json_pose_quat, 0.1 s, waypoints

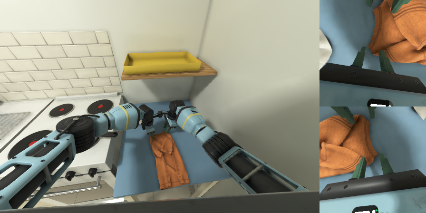R 570 -71 843, -3 28 -96, 98 22 3, 37. L 544 31 839, 5 -11 -99, -98 -21 -2, 37. Base. Head -3 40. Camera 102 -4 1448, 76 -4 -64, -5 -100 0
{"right": {"position": [0.570, -0.071, 0.843], "rotation": [0.099, -0.617, -0.774, -0.102], "gripper": 0.037}, "left": {"position": [0.544, 0.031, 0.839], "rotation": [0.028, 0.776, -0.628, 0.054], "gripper": 0.037}, "base": [0.000, 0.000, 0.000], "head": [-0.048, 0.700]}

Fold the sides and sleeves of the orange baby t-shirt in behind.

{"right": {"position": [0.570, -0.072, 0.843], "rotation": [0.099, -0.617, -0.774, -0.101]}, "left": {"position": [0.544, 0.031, 0.838], "rotation": [0.024, 0.775, -0.629, 0.059]}}
